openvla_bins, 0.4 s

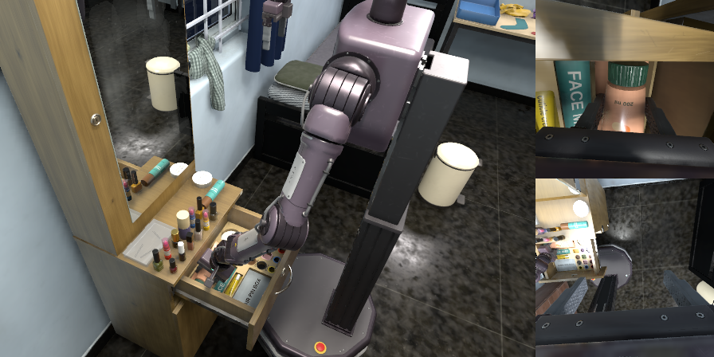R 20 -443 1193, -8 73 68, 41 -60 69, 110. L -211 332 1289, -45 52 73, -79 -61 -5, 56. Base. Camera 1730, 8 -73 -68

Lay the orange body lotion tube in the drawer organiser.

128 128 128 128 128 128 255 128 129 128 128 128 128 165 128 128 128
